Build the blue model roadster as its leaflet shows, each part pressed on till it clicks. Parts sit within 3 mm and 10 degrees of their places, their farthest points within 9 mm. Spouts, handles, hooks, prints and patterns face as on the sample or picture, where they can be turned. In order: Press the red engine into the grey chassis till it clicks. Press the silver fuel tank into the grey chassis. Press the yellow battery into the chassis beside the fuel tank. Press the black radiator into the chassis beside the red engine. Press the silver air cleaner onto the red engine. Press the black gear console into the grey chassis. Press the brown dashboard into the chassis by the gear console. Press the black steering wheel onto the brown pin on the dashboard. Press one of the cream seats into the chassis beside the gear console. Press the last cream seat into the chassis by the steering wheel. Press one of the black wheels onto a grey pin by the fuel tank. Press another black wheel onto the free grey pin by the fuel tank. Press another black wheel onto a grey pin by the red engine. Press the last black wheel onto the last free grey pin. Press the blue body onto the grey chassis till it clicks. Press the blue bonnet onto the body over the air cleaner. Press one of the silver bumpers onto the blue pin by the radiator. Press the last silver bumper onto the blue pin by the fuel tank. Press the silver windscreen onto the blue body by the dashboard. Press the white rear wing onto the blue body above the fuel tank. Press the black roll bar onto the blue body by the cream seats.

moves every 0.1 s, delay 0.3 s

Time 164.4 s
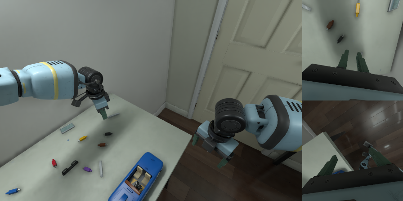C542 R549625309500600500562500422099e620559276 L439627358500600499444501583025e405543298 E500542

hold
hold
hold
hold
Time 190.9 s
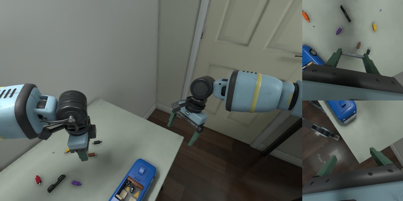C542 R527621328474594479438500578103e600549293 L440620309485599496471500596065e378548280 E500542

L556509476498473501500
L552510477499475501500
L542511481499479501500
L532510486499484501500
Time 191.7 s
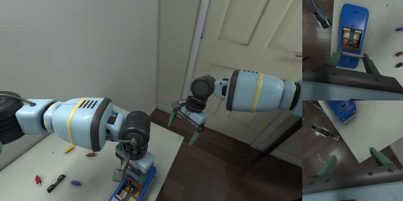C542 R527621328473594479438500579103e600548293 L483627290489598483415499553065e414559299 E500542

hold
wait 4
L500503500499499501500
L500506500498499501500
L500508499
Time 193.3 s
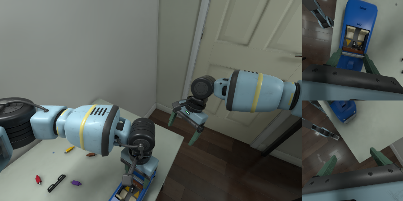C542 R527621328473594479438500579103e600548293 L484634290487597480414499552065e417564299 E500542

hold
R500496500 L500505500
R500493500 L500501500500500499510
R500491500 L500501500500500499508
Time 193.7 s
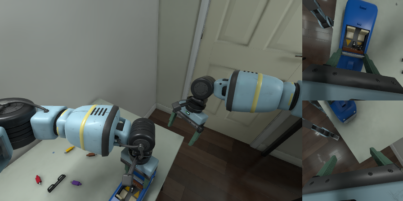C542 R527621328473594479438500579103e600549293 L484634290487597480414500552065e417564299 E500542

R500490499500499500500 L500500500
hold
R500498500
L500496500
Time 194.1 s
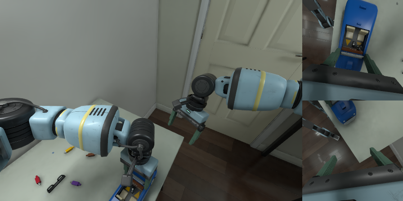C542 R527617327473594479438500578103e600547293 L484634290488597480414500552073e416564298 E500542

L500491500
L499484500e499487501
L497478501500502500519
L489477504501507498500
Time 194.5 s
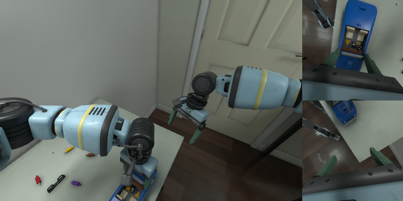C542 R527617327474594479437500578103e600547293 L484632290488597480414500552073e416563299 E500542

L480480506502513497500
L469486510503520495500
L461493513504525493500
L455498515505528493500
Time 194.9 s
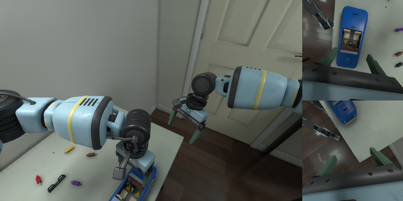C542 R527617328474594479437500578103e600547293 L479623292489598483420501560092e410556298 E500542

L455500514505529493500
L458502513505527494500
L465502511505523495500
L475501508504517497500e475495480
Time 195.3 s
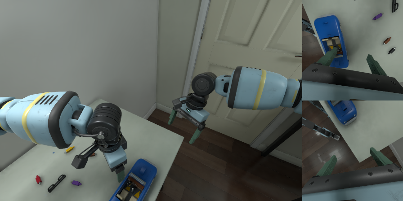C542 R527617328473594479437500578103e600547293 L461621297495600493451504587092e389553289 E500542

L485501505502511499500
L493500503501505500500
hold
hold
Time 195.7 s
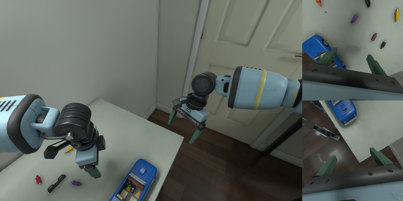C542 R527617327474594479437500578103e600547293 L449621301500600500477500597092e377552279 E500542

hold
B497500504
B489499516
B479498533
B469497548
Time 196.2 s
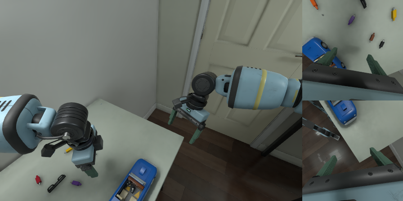C542 R527617327474594479437500578103e600547292 L449621301500600500477500597092e377551278 E500542

B461497559
B458496565
B458496565
B461496561
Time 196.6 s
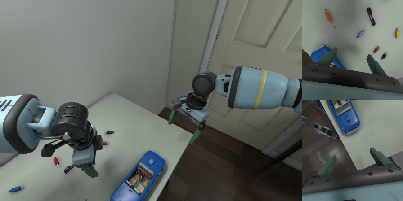C542 R527617327474594478437500578103e600547292 L449621301500600500477500597092e377551279 E500542

B467497551
B476498537
B487499521
hold
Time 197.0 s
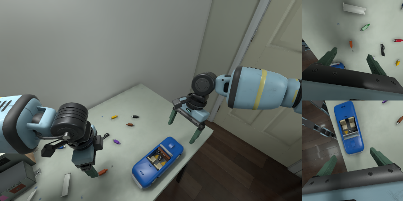C542 R527617328474594479437500578103e602547293 L449621301500600500477500597092e378552284 E500542

hold
hold
hold
hold
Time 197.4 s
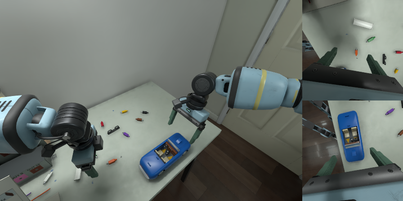C542 R527617327474594479437500578103e600547292 L449621301500600500477500597092e377551279 E500542

hold
hold
R500503500500500500460 L494503500
R501506500500500500460 L486506500
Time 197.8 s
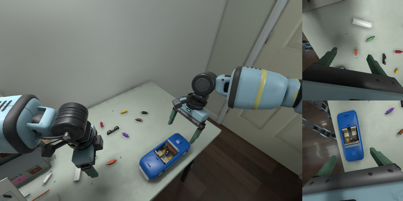C542 R527617328474594479437500578103e600547293 L449621301500600500477500597092e377552279 E500542

R501509500500500500460 L473511500
R501511500500501500460 L463515501
R500510500500501500460 L457518501
R500506500500500500460 L458518501
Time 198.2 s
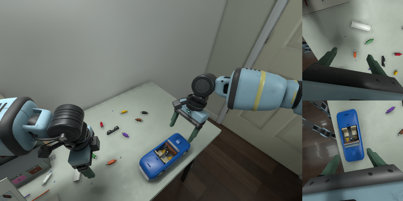C542 R527619328473594479437500578070e600548293 L442624301500600500477500597092e372553274 E500542

R500503500500500500460 L469513501
L484507500
L494502500
hold
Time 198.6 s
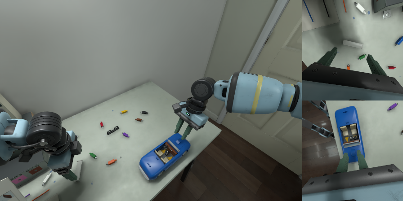C542 R527622327473594479438500579012e600550293 L426631301500600500477500597092e364554262 E500542

hold
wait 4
L501500501
hold
hold
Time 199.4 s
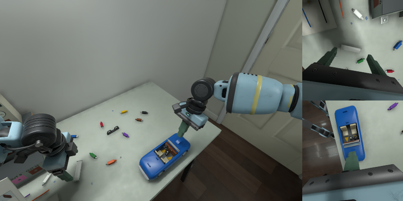C542 R527622327473594479438500579000e600550293 L424632301500600500477500597092e363554261 E500542

hold
R501505500 L500506499500501500500
R502512501 L501513499e504502505
R502518501499501501500 L503520498
R502520501 L503523498
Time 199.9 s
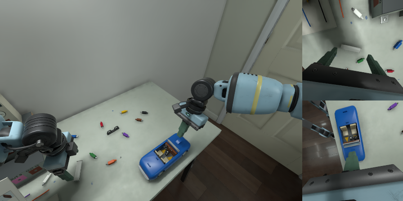C542 R527622327473594479438500579000e600550293 L424632301500600500477500597092e363555261 E500542

R501518501 L502522498
R500513500 L501517500500501501500
R500506500 L500509500
L500503500500500500500
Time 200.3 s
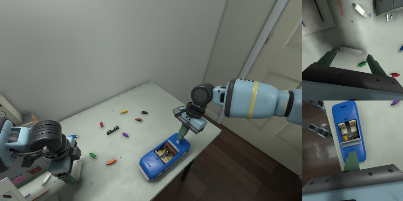C542 R528629328472594478439500579000e600554292 L425640301500600500478500598092e365557263 E500542

hold
L500500500500500500460
L500499500500500500460
L500500500500500500460
